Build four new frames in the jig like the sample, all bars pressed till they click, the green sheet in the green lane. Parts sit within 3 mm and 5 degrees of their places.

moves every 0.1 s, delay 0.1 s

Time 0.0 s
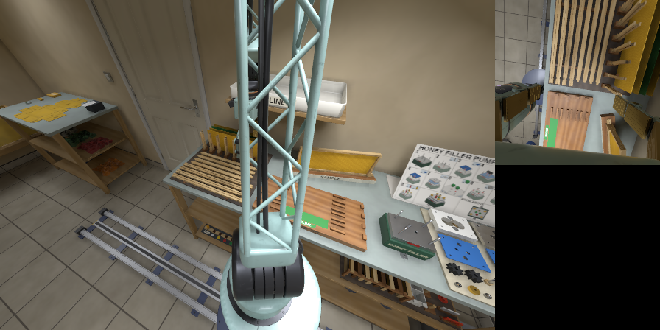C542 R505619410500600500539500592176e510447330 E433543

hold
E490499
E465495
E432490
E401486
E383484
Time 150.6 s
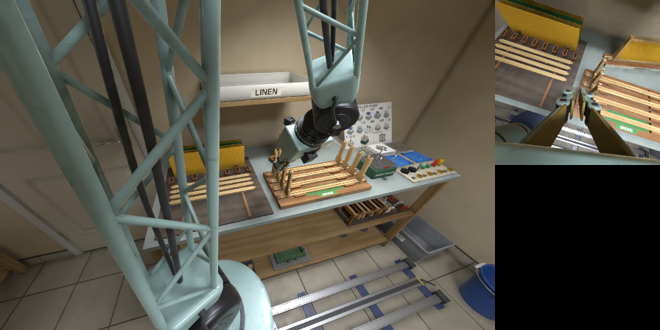C537 R533603383483586548590494543008e490443288 E394537

R452505511498486497500
R454505510498486497500
R455505510498486497500
R455505509498486497500
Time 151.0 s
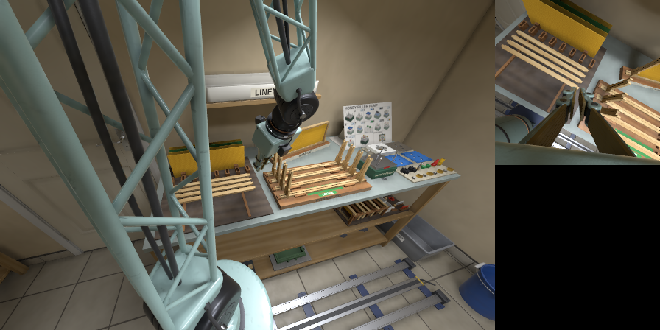C537 R515605387481589541581490558008e485443287 E394537

R456505510498486497500
R457505510498486497500
R457505510498487498500
R457504510498487498500
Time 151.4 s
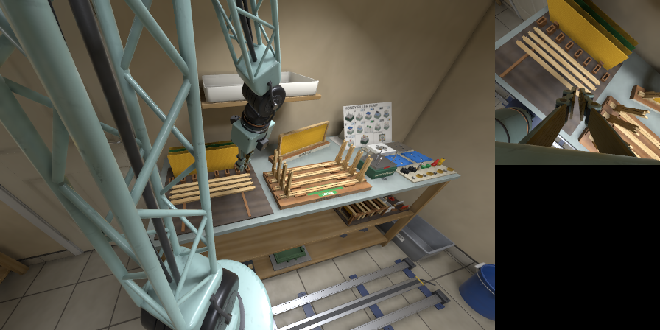C537 R495607392481593532566487574008e482443288 E394537

R457505510498487498500
R456504509498487498500
R456505510498487498500
R455504511498487498500
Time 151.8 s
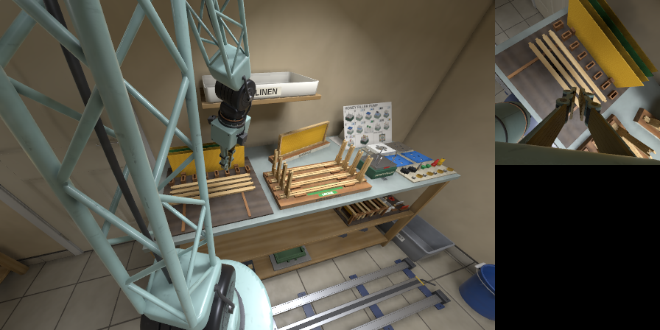C537 R477609396482595525551487585008e480443293 E394537

R454505511497486498500
R452505511497485497500
R450505514497484497500
R449506516497484497500
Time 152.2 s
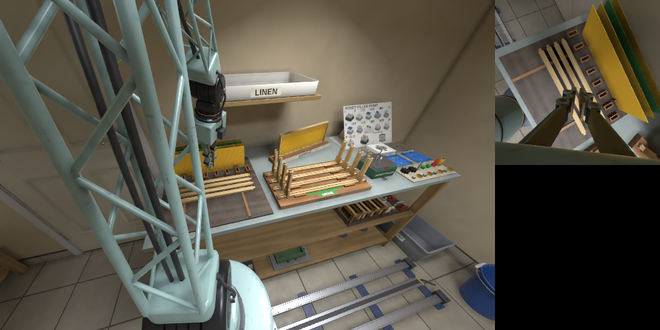C537 R458611400486597518532488594008e476444301 E394537

R449506520496483497500
R449506524496483496500
R454503530496482496500
R460500534496482496500
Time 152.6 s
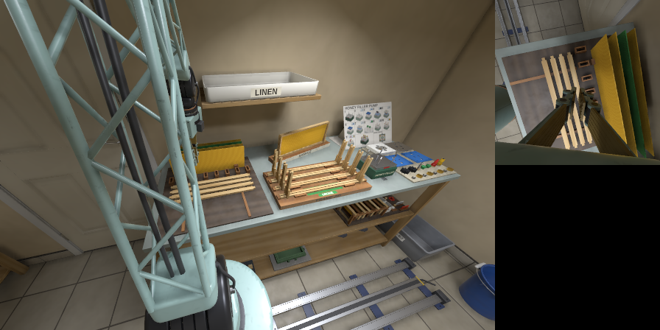C537 R437613409491599509508492599008e468447316 E394537

R471496537496483497500
R479493539497484497500
R488492536498487497500
R493494531498490498500
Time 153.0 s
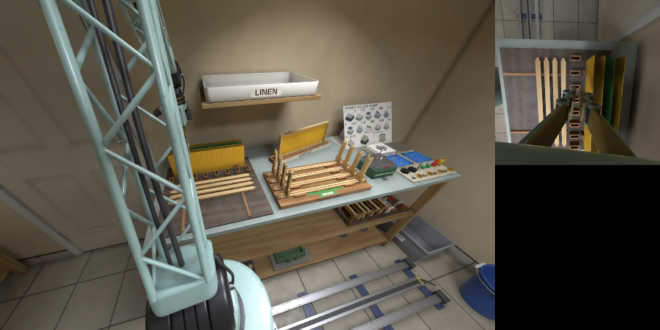C537 R427611422497600502486498599008e458453332 E394537

R497497522499493499500
R499501515500495499500
R500502507
hold
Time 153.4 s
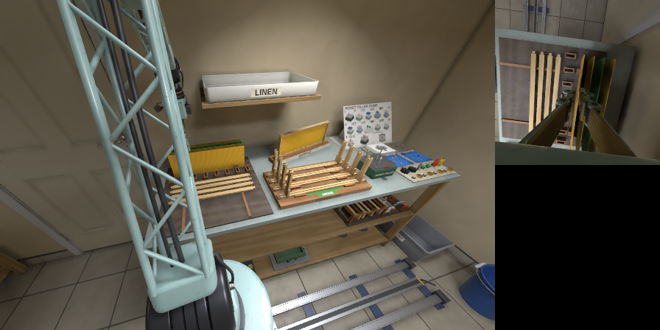C537 R425609432500600499475501597008e455457341 E394537

hold
hold
hold
R500507500
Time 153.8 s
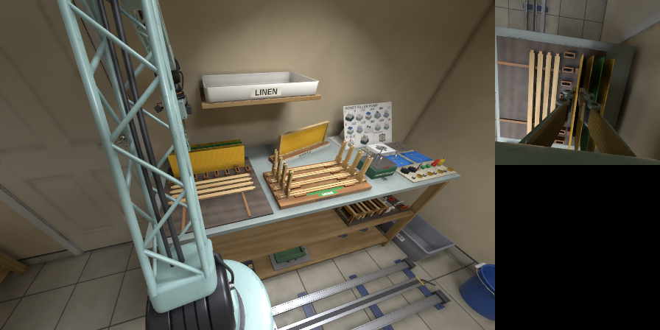C537 R425610433500600500475500597008e455458341 E394537

R500515500
R499521500
R500519499
R500515500
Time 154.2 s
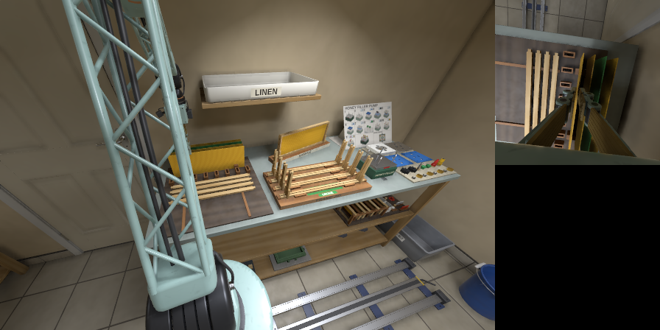C537 R425616433500600499475501597008e454459344 E394537

R500510500
R500505500
hold
hold
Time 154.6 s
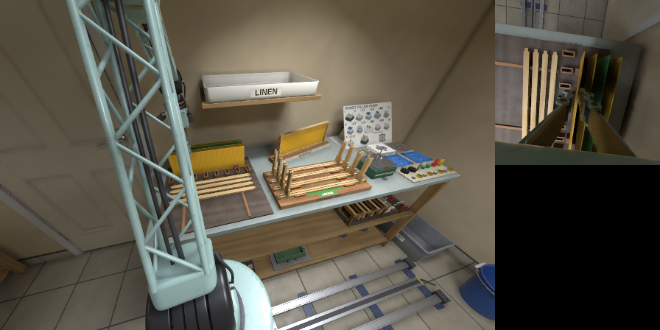C537 R425619433500600500475501597008e453460346 E394537

R500500500501500500492
hold
hold
hold
hold
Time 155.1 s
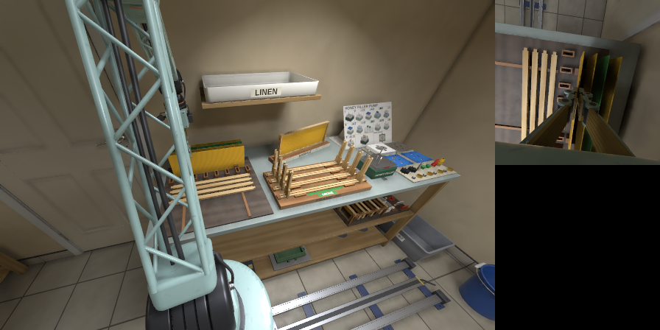C537 R425619433500600501475499597002e454460346 E394537

hold
R500498500
R500491500
R500483500
R500486500
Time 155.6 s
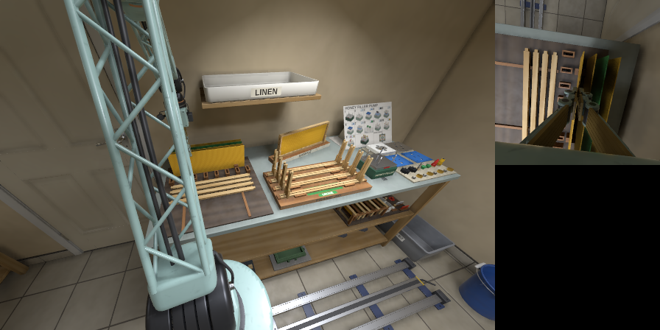C537 R425617433500600500475500597001e454460345 E394537

R500494500
hold
hold
R500490500
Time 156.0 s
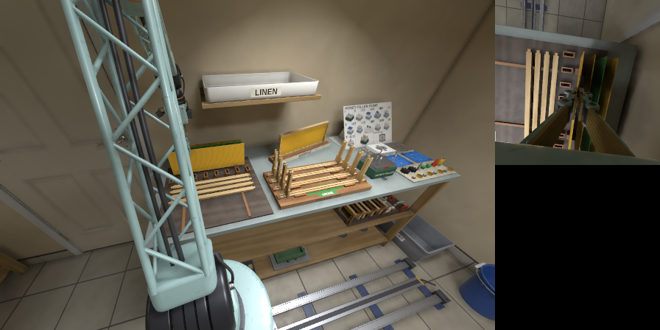C537 R425615433500600500475500597001e454459343 E394537

R500481499
R502476491500504500500
R504480482500508500500
R509482470500513500500
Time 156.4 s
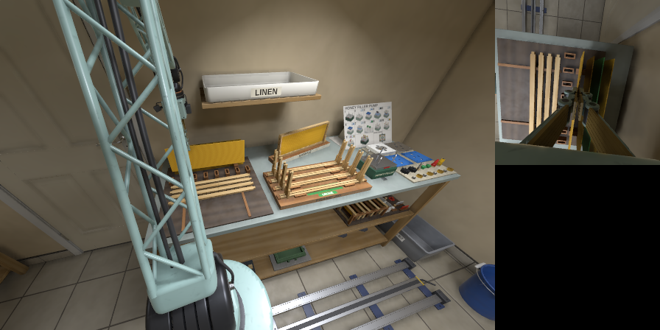C537 R425608430500600501478499598001e456456339 E394537

R513482463499517499500
R516484460499519499500
R519486462498519499500
R523487465498519499500
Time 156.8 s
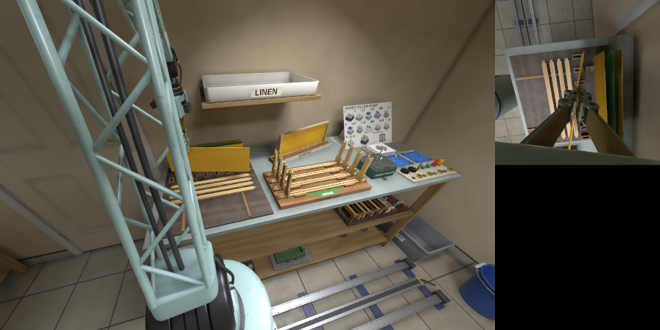C537 R430601418500600502499498600001e461450324 E394537

R527488469498519499500
R531487473498520499500
R535487478499520499500
R541486483499520499500
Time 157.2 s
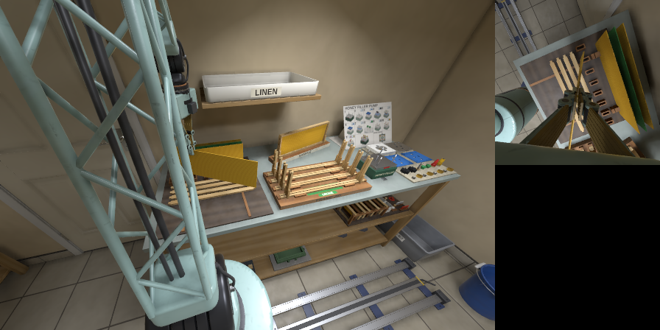C537 R442595403499600501531499595001e468446309 E394537

R544486488499519498500
R548487493498519498500
R549487497498520498500
R550486501499520497500
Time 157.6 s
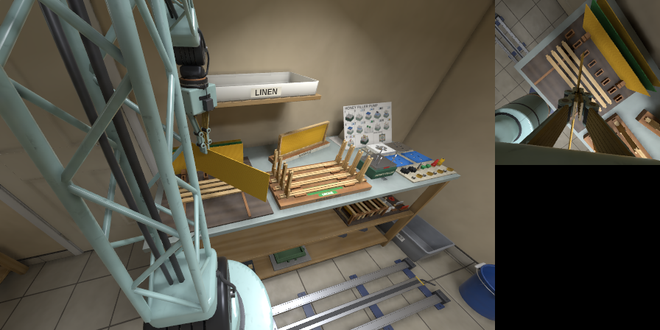C537 R461590399497600501556501583001e474444298 E394537

R549486504499519497500
R549486507499519497500
R549487510499520497500
R548487512499520497500
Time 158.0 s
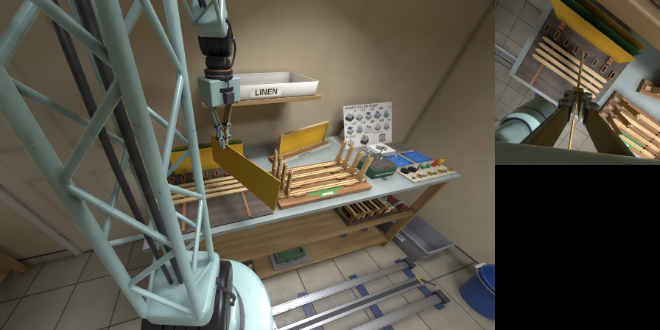C537 R481584400497600501577502564001e478444296 E394537

R547488513500520497500
R547488514499519497500
R547488515500519497500
R547489516499520497500
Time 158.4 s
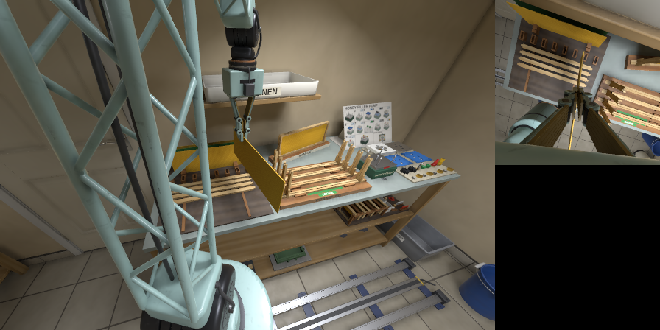C537 R500579406498600500592502539001e481444299 E394537

R547489515499520498500
R547490516500520498500
R548491516500519498500
R548491516500519498500
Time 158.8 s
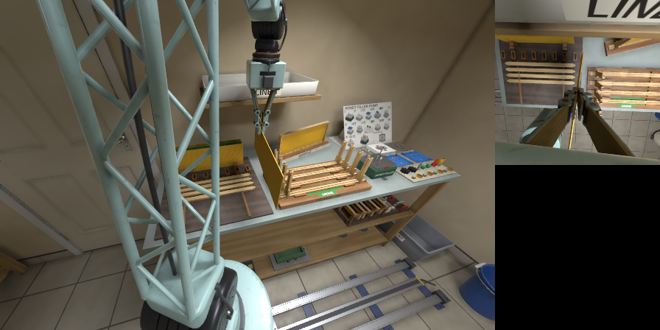C537 R519574412498600500599502511001e486445306 E394537

R548491515500520498500
R549491515500520498500
R550492515500520498500
R551492515500519498500
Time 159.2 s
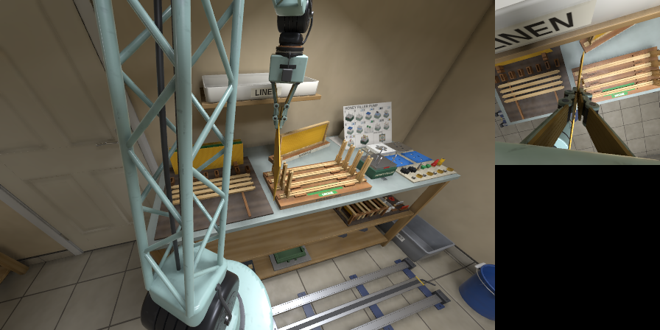C537 R539570418498600501599502483001e493448314 E394537

R551492514499519498500
R552492515500520498500
R552494515500520498500
R552494515500520498500
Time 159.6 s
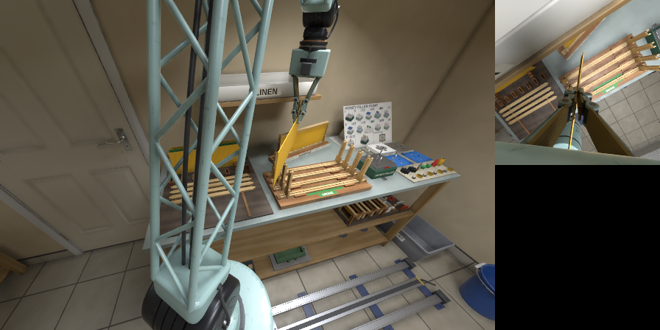C537 R559567423498600500590502456001e503451323 E394537

R551495515500519498500
R550497516500519498500
R548499517500520498500
R546501518500520498500
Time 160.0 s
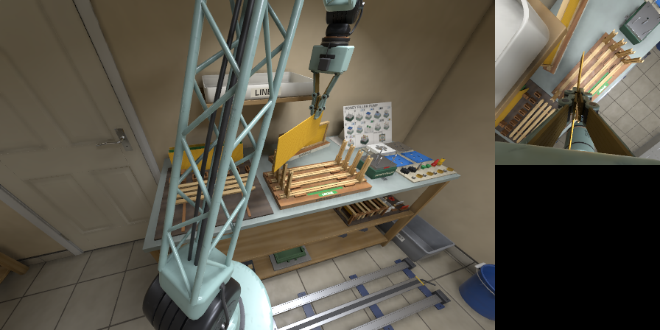C537 R580565430499600500574501433001e514457332 E394537

R544504518500519499500
R542506519500519499500
R540508519500519499500
R536509519500518499500
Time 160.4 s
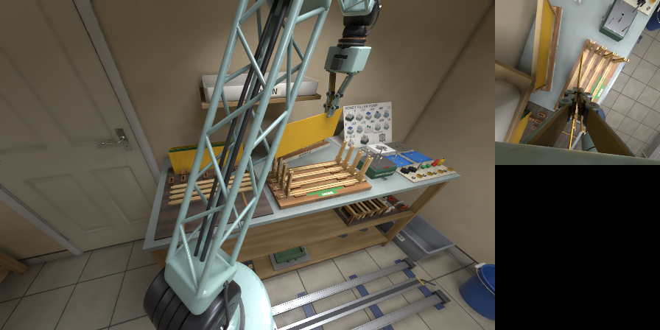C537 R597566437499600500552500414001e526465342 E394537

R532510517501517498500
R525509514501514499500
R518508511501510499500
R513508508501507499500
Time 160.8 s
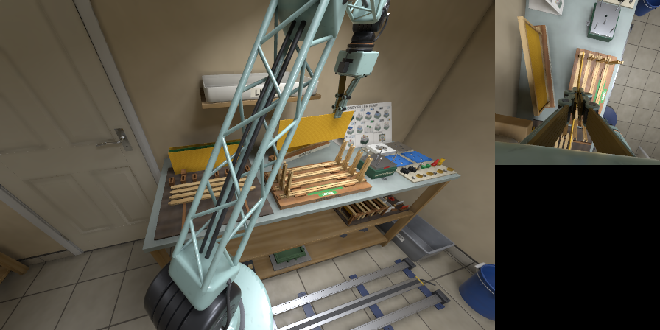C537 R609570444499600500531500405001e536473351 E394537

R508507505500504499500
R504504503500502499500
hold
R499500500
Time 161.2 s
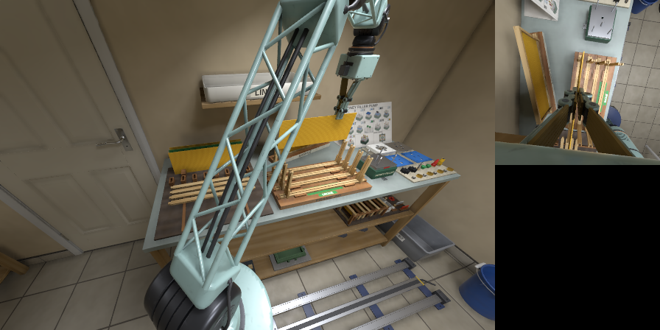C537 R612572446500600500526500403001e539476353 E394537

hold
R500500500500500501500
hold
hold
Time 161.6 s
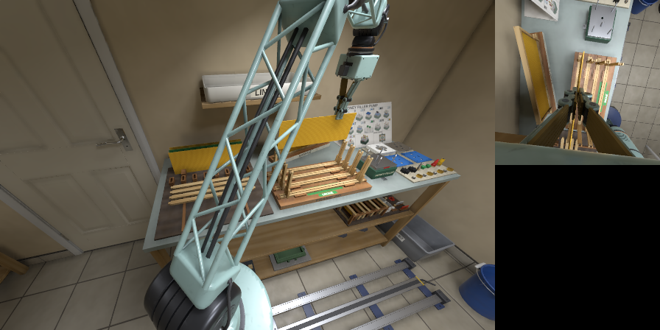C537 R612572446500600500526500403001e539476353 E394537

R500500500500500501500
hold
hold
R499501500
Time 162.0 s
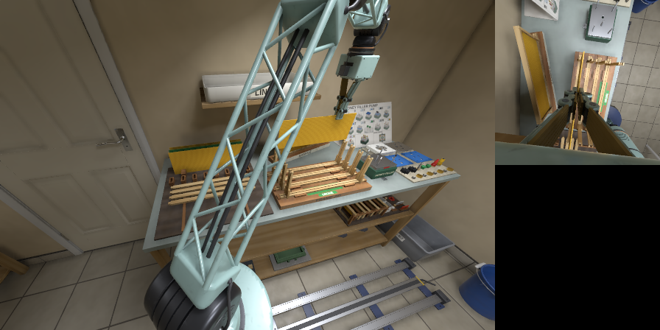C537 R612572446500600500526500403001e539476354 E394537

R499502500
R499504500
R499505500
R500507500
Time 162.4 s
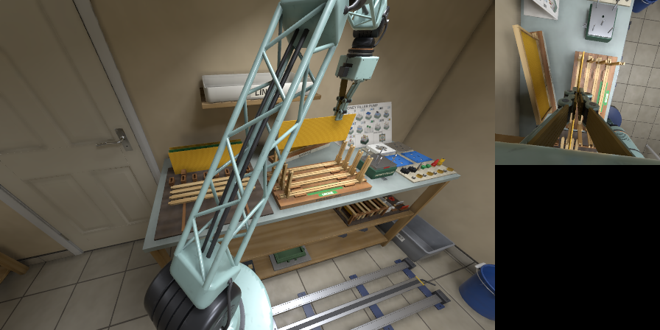C537 R612574446500600500526500403001e539476354 E394537

R500507500
R500508500
R500507500500500500500
R500507500
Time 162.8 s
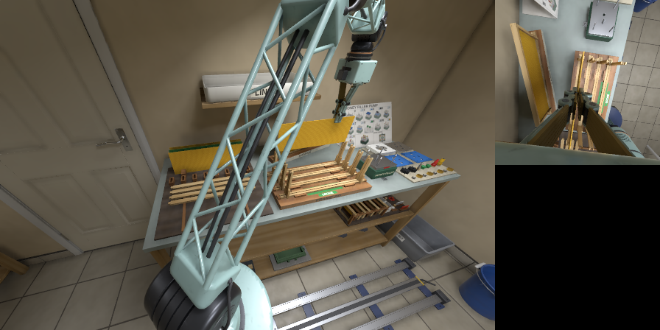C537 R612577446500600500526500403001e539477354 E394537

R500506500
R500504500
hold
hold
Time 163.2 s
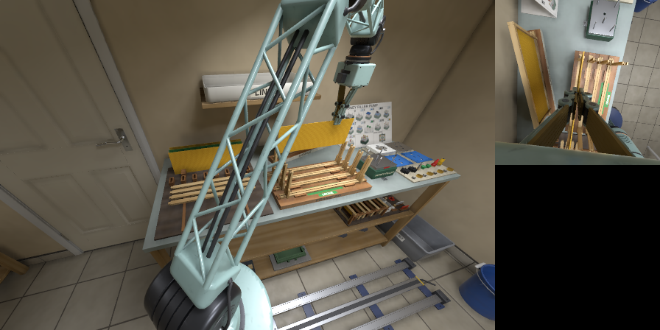C537 R612579446500600500526500403001e539477354 E394537

R500506500
R500513500
R500521500
R500525500
R500530500
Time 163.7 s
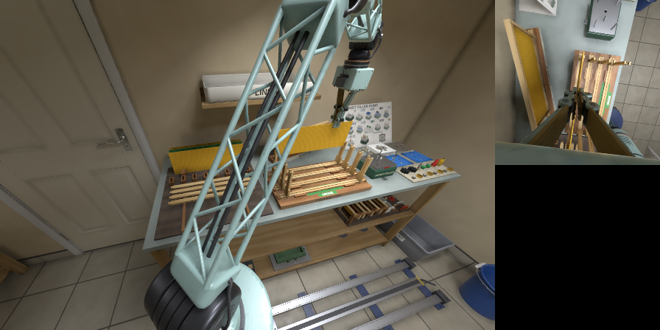C537 R612584446500600500526500403001e540477355 E394537

R500533500
R499534500
R500533500
R500530500
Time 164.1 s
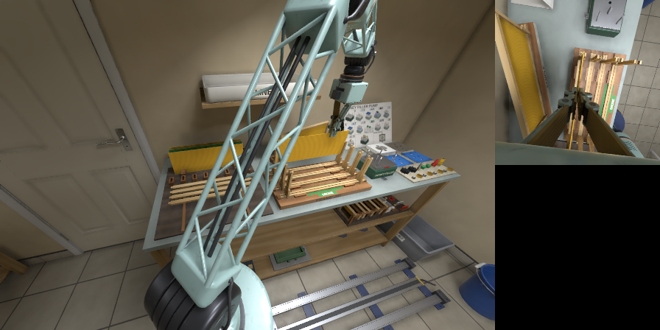C537 R612597446500600500526500403001e542480357 E394537

R500526500
R499521500
R500516500
R500512500
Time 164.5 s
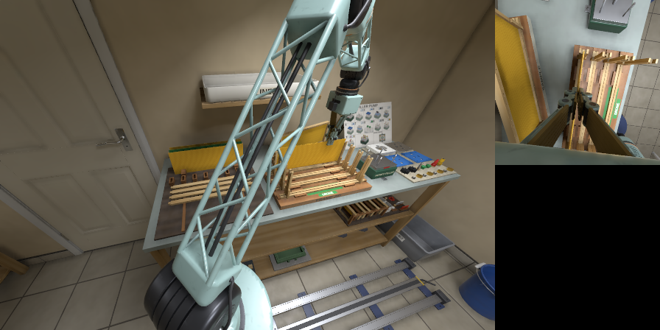C537 R612608446500600500526500403001e543482359 E394537

R500509499
R500504499
R500501500
hold
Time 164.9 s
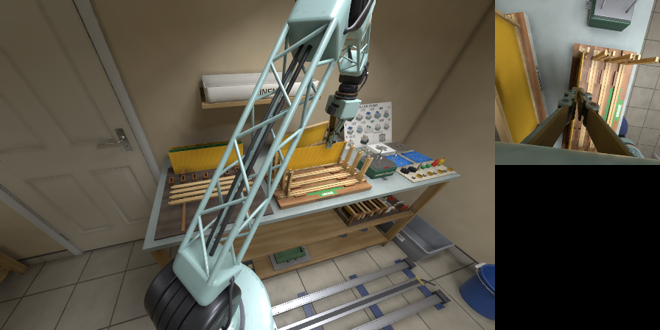C537 R612612446500600500526500403001e544483360 E394537

hold
hold
R500502500500500500510
R500502500500500500508
hold
